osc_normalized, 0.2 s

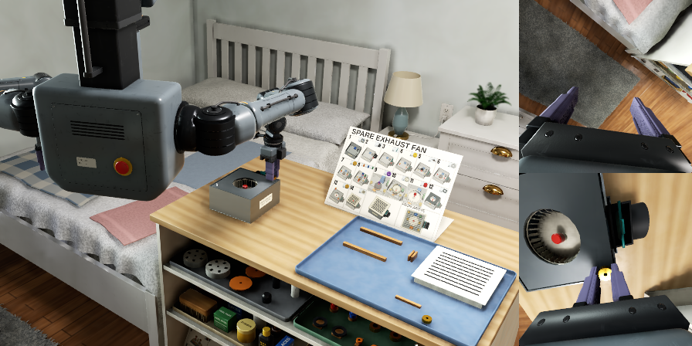R 584 -295 116, 1 0 -100, 93 -37 1, 22. L 331 401 181, 1 0 -100, 0 -100 0, 94. Base. Camera -1196 -618 1004, 88 18 -44, 21 -98 2

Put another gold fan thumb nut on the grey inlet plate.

[0.001, 0.000, -0.008, 0.000, 0.000, 0.000, 0.99, 0.000, 0.000, 0.000, 0.000, 0.000, 0.000, -1.00, 0.000, 0.000, 0.000]
